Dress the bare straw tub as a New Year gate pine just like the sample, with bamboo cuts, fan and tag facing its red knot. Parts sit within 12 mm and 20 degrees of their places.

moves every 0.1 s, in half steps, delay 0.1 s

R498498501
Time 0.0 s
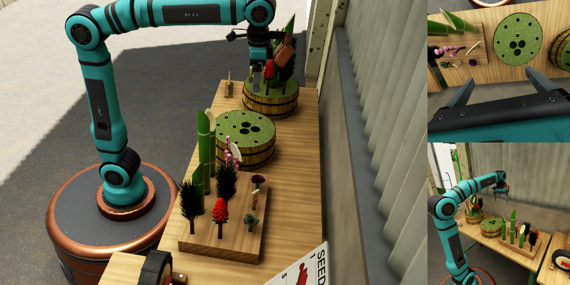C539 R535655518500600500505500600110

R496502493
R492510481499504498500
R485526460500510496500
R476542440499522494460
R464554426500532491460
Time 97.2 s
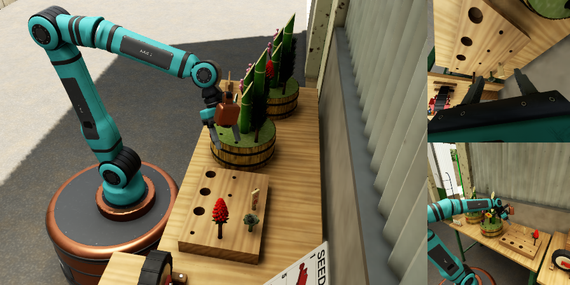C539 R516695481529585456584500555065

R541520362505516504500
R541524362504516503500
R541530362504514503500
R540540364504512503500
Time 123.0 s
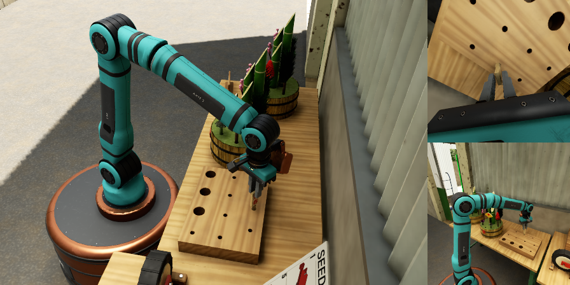C539 R534719455499600501437499578016

hold
R498498501499500498495
hold
R498498501500500500497
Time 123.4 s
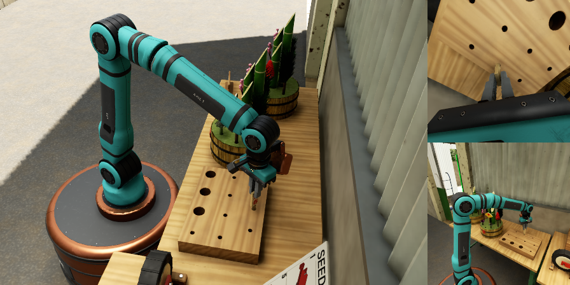C539 R534719455500600500437500578011

hold
R498496501500500500497
hold
hold
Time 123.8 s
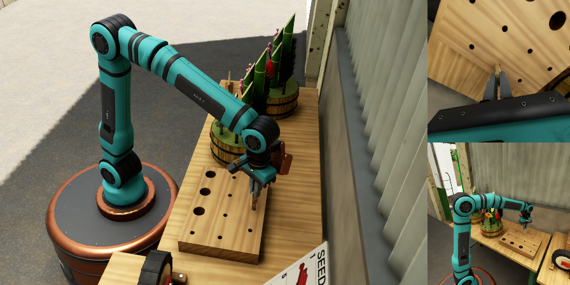C539 R534719455500600500437500578007

R499498503
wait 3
R498486501
R498474501
R498458501
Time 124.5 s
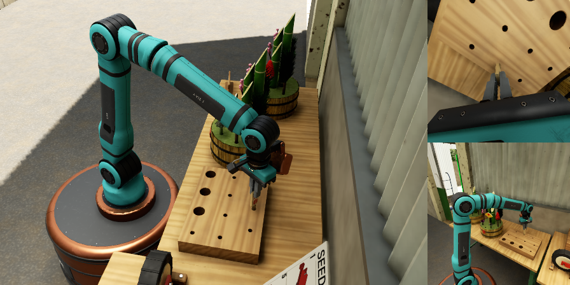C539 R534718455500600500437500578007

R498446501
R497436504
R497428504500502500500
R492418515500508500500
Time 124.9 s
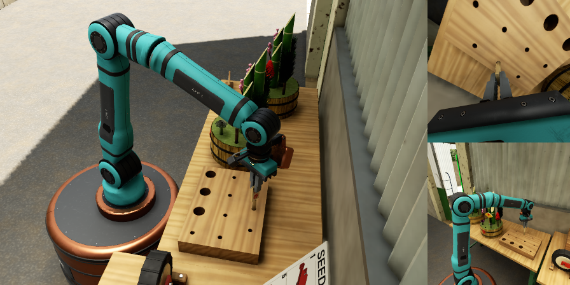C539 R534710455500600500437500578007

R486410528500520500500
R474404553498536501500
R463402575500552500500
R455410588500562500500
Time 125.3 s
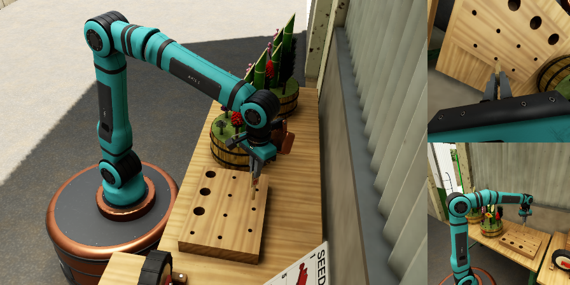C539 R532696460500600500447500585007

R450418596500568500500
R449430594500572500500
R450440593500572500500
R451448590500572500500
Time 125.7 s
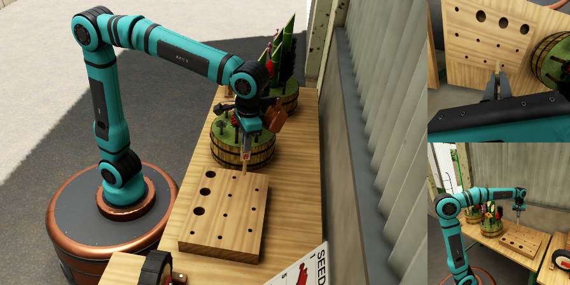C539 R524683474500600500482500598007

R455454588500572500500
R457458587500574500500
R458462587502574499500
R459466588502574499500
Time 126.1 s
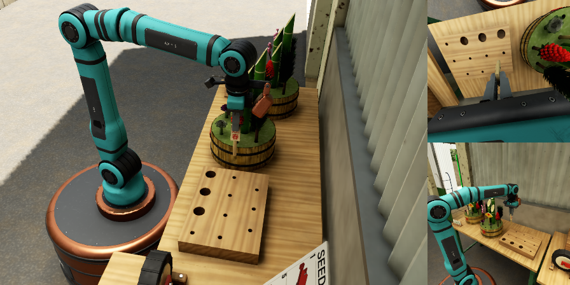C539 R517676488500600499523501597007

R462468589502572499500
R466470592500572500500
R468474592500572500500
R470478596500572500500
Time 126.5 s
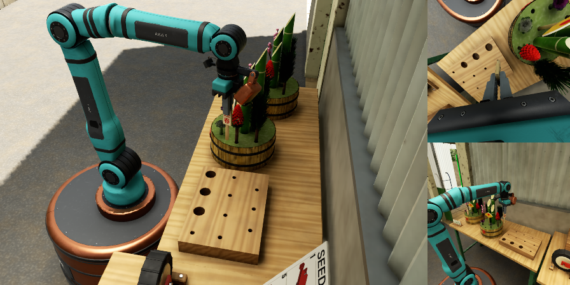C539 R511671503500600500560500580007

R473482597502572499500
R476486602502572499500
R478490606503574501500
R482498613501574502500
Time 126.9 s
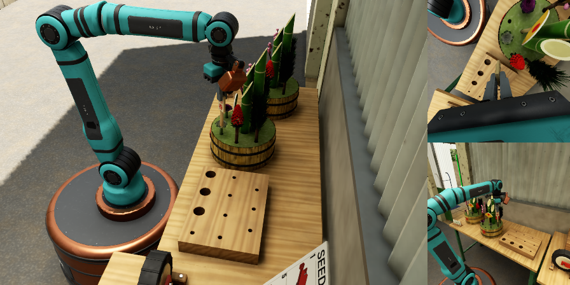C539 R507669519501600499587500550007

R485508615500572500500
R491524617500570500500
R495540612502566499500
R497558595502558499500
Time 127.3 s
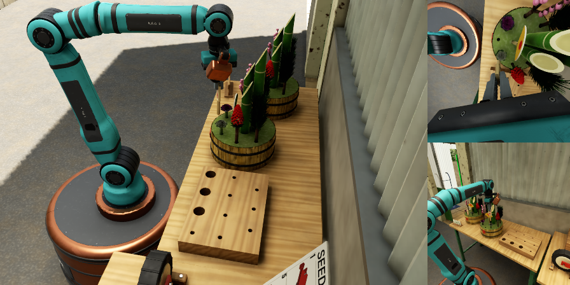C539 R505671539500600499600500507007

R498572572502548499500
R499568544502536499500
R499556523502524499500
R500534509
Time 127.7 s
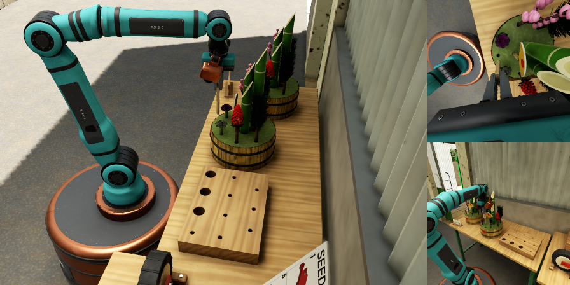C539 R505681548500600499599500485007

hold
hold
R497498499
hold
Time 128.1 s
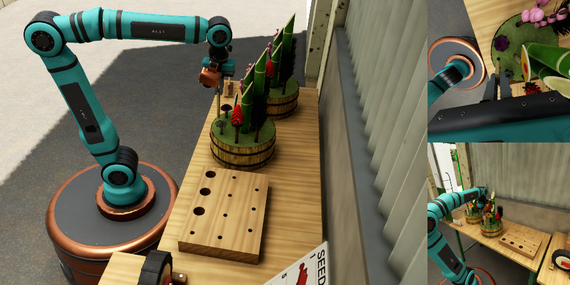C539 R505684549500600500598500482007

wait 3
R499500498
hold
hold
R497512499
R497524499
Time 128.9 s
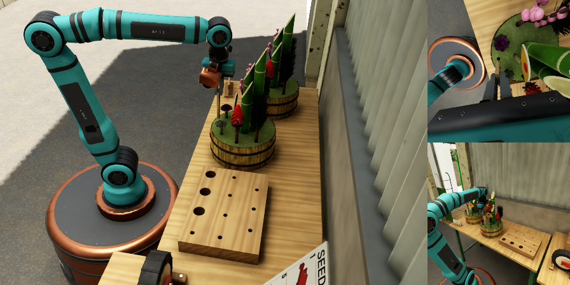C539 R505685549500600500598500482007

R496536497
R499538498
R497538499
R497536499
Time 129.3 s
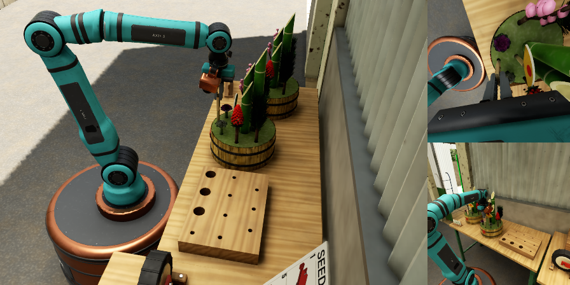C539 R505691548500600500598500482007

R497538499
R497544499
R500548500
R498546501
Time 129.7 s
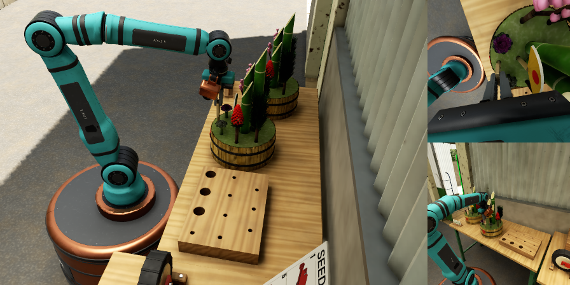C539 R505698548500600500598500482007

R498538501
R497526499
R497514499
hold
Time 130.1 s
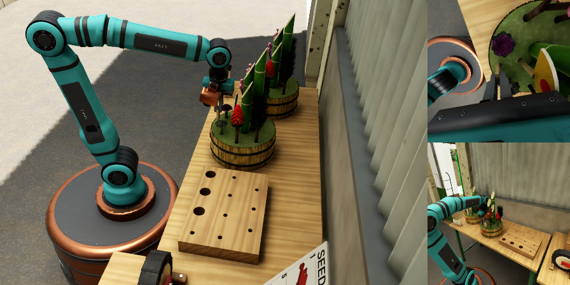C539 R505704548500600500598500482007

hold
R498500501500502500521
hold
hold
hold
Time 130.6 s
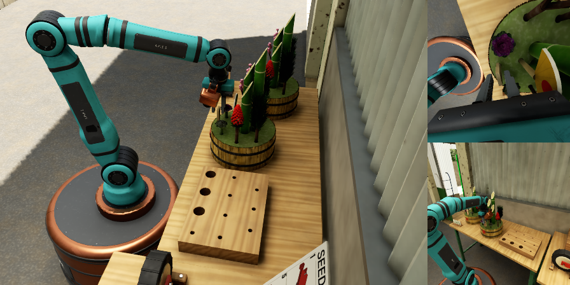C539 R505704548500600500598500481028

hold
hold
hold
R499484498
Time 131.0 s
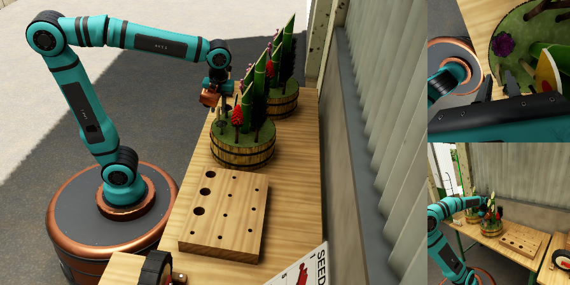C539 R505704549500600500598500481028

R497468499500498500500
R494452497496490500500
R489444497492480502500
R481448494486470503500
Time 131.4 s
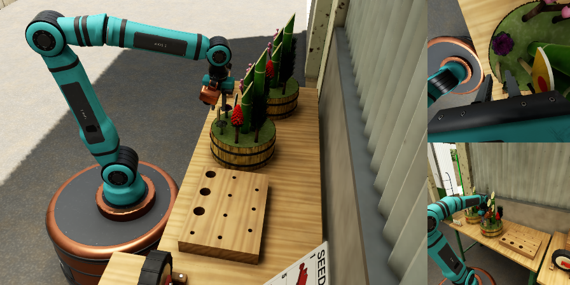C539 R505699548500600499599500484028

R477454492482462501509
R472464490479458500500
R470470491479456500514
R470474491478456498500
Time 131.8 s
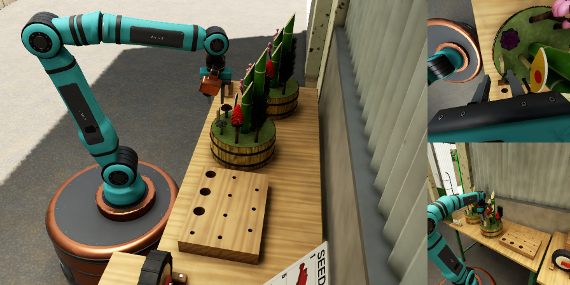C539 R502692547501599489600500504045

R471478493480456497503
R469480494479456495500
R470482496481456494500
R470480496480456493500
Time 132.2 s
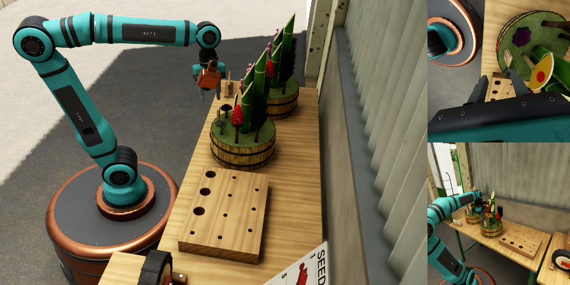C539 R497689546506597478596500529048

R471480497482456492500
R470478496481458490500
R469476497483458489500
R470474496485462490500
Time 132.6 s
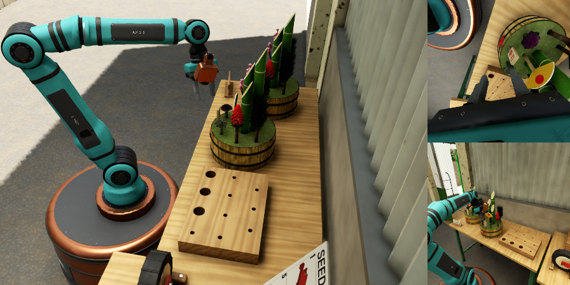C539 R493686545517594471586500551048

R474474498488468491500
R478476498492476493500
R481480499495484496500
R487486498
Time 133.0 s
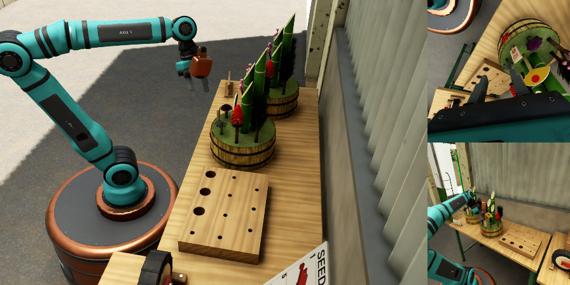C539 R489682545527591469575500566048

R493492499
hold
hold
hold
hold
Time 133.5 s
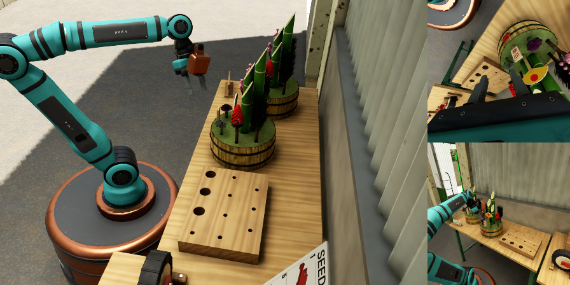C539 R487681545528591469574500567048

R498498501499500498500
hold
hold
hold
R500500500
